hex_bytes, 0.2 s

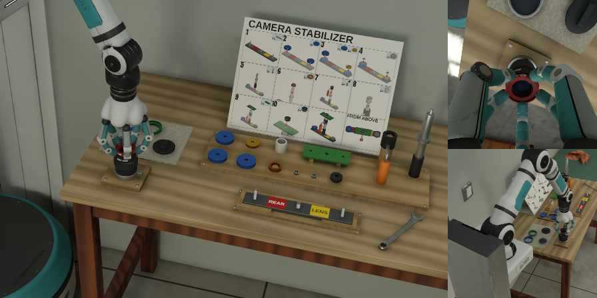R -178 1106 1417, 0 100 0, 73 0 -68, 43, tips 0 -30 146, 29 -9 146, 17 24 146, -17 24 146, -28 -9 146. Camera 2001, 3 61 79, 100 -5 0

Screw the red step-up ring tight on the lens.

7FE8018058067FDCF8D21800800800800800800800800800800800800800800800
